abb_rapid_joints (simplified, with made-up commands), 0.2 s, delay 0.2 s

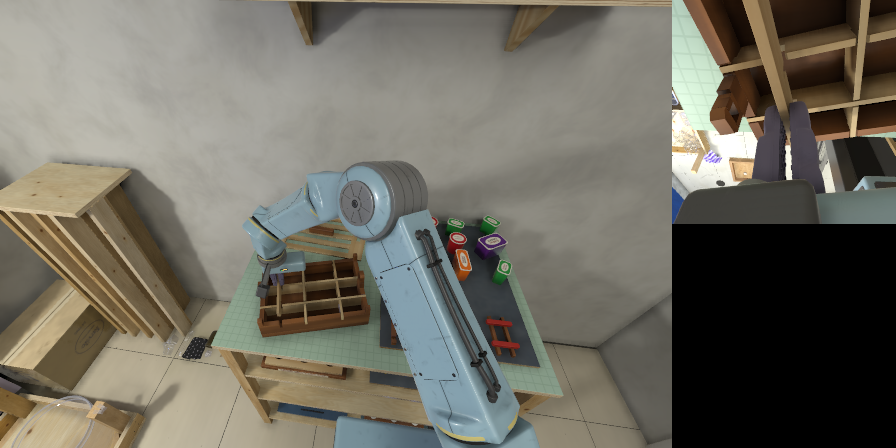R joints -30 48 26 91 -40 55 36, 455 410 114, -1 1 -100, 26 -96 -1, 5. Torso joints 547. Camera 22 196 740, 73 10 -68, 13 -99 0
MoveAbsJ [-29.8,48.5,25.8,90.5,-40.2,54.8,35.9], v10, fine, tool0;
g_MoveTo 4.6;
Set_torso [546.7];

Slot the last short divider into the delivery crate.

MoveAbsJ [-31.0,50.4,24.3,90.8,-40.8,52.0,38.0], v100, fine, tool0;
g_MoveTo 0.0;
